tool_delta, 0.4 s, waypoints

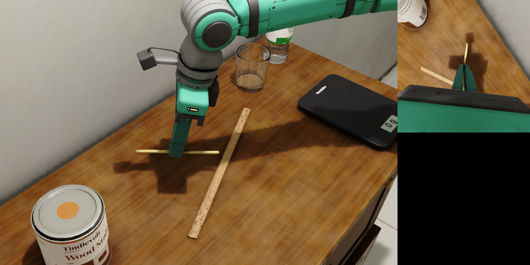R -24 613 627, -18 98 0, -2 0 100, 4. Camera 1537, 2 67 74, 100 -3 0

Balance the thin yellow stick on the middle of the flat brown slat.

R437513497495499533496
